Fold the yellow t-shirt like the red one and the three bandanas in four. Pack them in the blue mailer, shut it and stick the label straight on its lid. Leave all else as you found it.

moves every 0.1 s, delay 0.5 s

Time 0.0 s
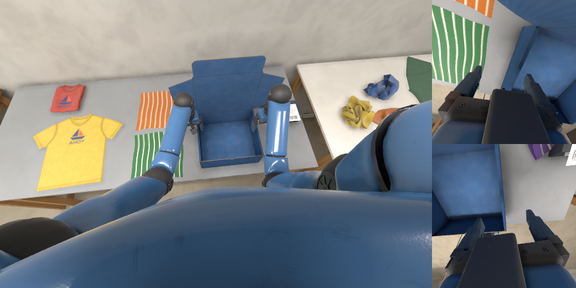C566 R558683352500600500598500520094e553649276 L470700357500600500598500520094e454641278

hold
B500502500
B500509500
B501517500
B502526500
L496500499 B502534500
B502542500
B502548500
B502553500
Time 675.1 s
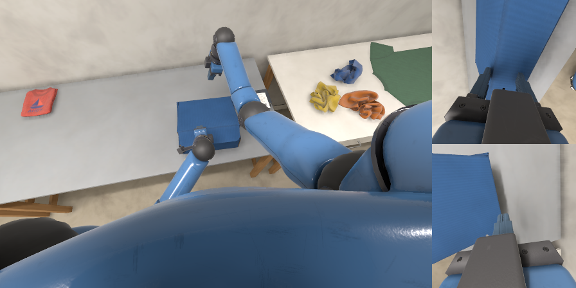C566 R494664410476596515487482598001e532618325 L484682343488575564514566426057e448651239

R500503500e500502500 L500499501e500503501
R500506500e499506501 Le501507501
R500510500e499510501 Le501511502
R500513501e499513501 Le502514502
R500515501e499515500 Le502516503
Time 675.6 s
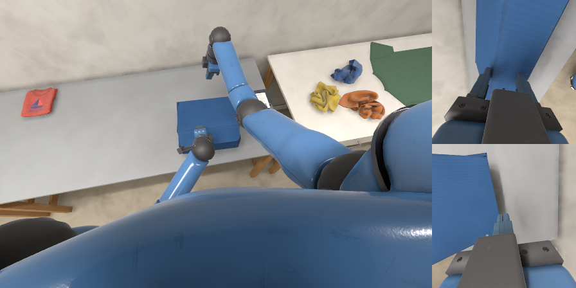C566 R492664411478596516487481597001e530617326 L484682343488575565514566426057e448651239

R500516500e500517500 Le502517504
R500518500e500519500 Le503518504
R500520500e500520500 Le503520505
R500520500e499520500 Le504520506
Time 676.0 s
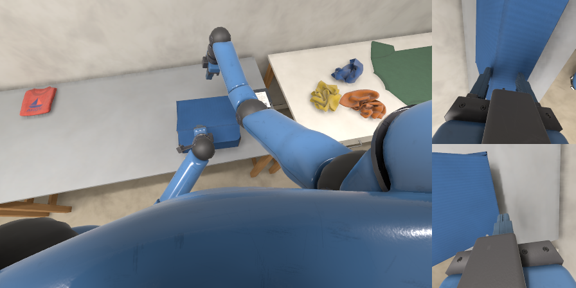C566 R492664411478596516487481597001e530617326 L484680343488575565514566426057e448652240

R500519500e499520500 Le504520506
R500519500e499520500 Le504519506
R500518500e499518500 Le504518506
R500515500e499516500 Le504516506
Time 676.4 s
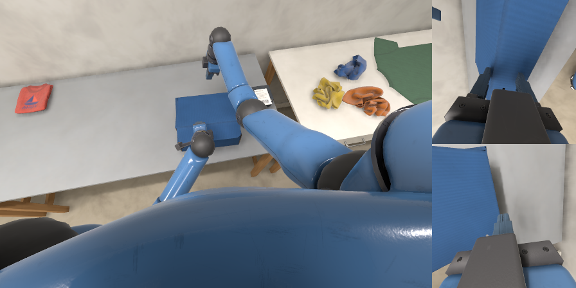C566 R492664411478596516487481597001e530617326 L484672343488575564514566426057e449651241

R500513500e499513500 Le503513505
R500510500e500510500 L500501500e503510504
R500507500e500507500 Le502507502
R500504500e500504500
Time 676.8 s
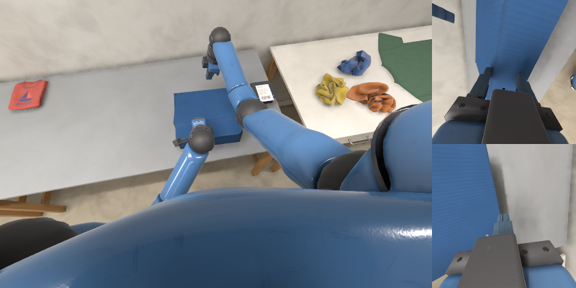C566 R492664411478596516487481597001e530617326 L484663343488575564514566426057e451651244

hold
hold
R498500500
R496501501
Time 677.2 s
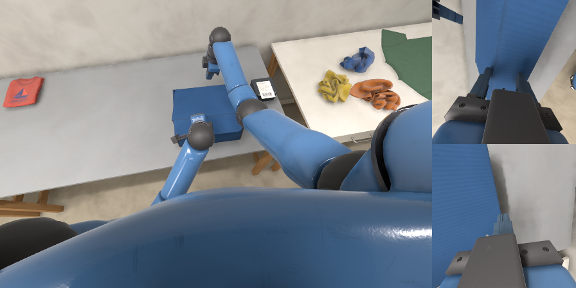C566 R492664411478596516487481597001e530617326 L484657343488575564514566426057e452650246

R493503503500500501500
R490504505501500502500
R487505505501499503500
R486507505501499503500
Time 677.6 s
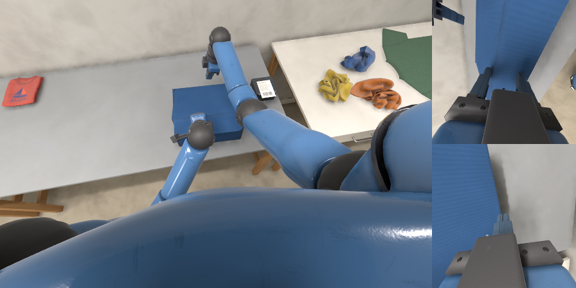C566 R492664411478596516487481597001e530617326 L484656343488575564514566426057e453650247

R486508505501500503500
R486508504501500503500
R487510502501499503500
R488512501500499503500
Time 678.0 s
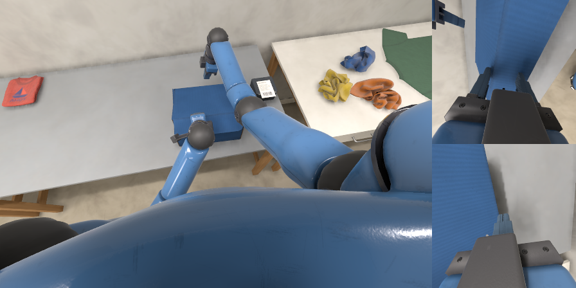C566 R489666413476596517487480597001e529615327 L484656343488575565514566426057e453650247

R490513500500499503500
R491514499500499503500
R492514499500500503500
R493514498500500502500
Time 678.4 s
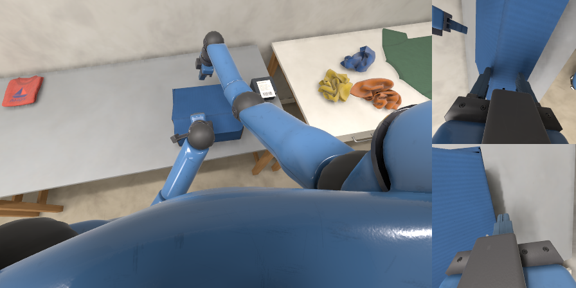C566 R482669415472594517487478597001e527612329 L484656343488575565514566426057e453650246

R495514497
R496512497
R498508497
R499504498
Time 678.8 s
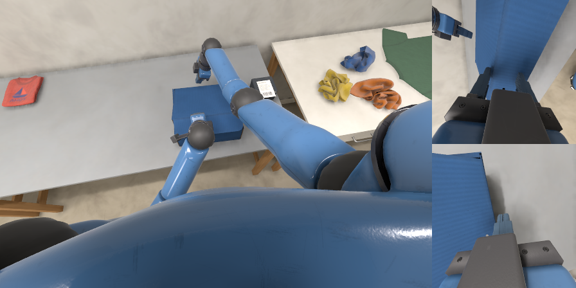C566 R478675414467593517487478597001e525609330 L484656343488575564514566426057e453650247

R500502499
hold
hold
hold
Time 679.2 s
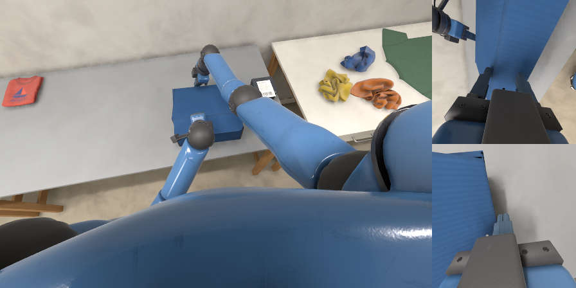C566 R476681413466593517487478597001e524607331 L484656343488575564514566426057e453650246

hold
L500501501501503500500
L500501502503505500500
L500501502505504501500
L500501502506502501500
L500502502506500501500
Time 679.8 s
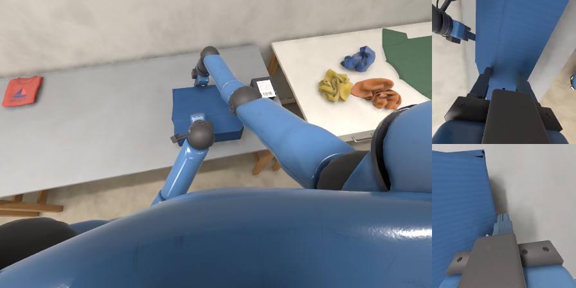C566 R476682413466593517487478597001e524608331 L484656343488575564514566426057e453650247

L499502503507500501500
L499502503508500501500
L499502503508500501500
L500502502507500501500
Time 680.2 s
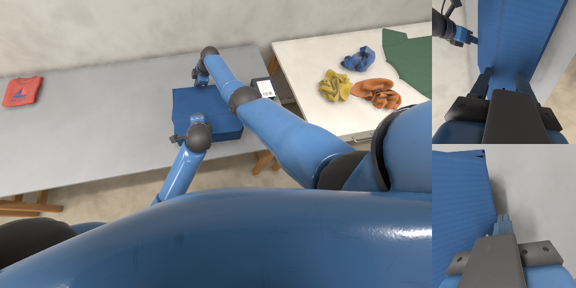C566 R476682413466593517487478597001e524608331 L484656343491573568510569428057e451651244

L500502503506500501500
L500502504506500501500
L500502504505500501500
L500502504504500500500
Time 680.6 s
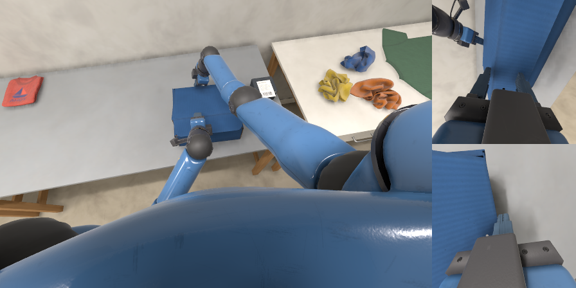C566 R476682413466593517487478597000e524608331 L484657344490564576509577436057e448651240

L499502505503500500500
L499502505
L499503505500500500500
L499503506498500500500
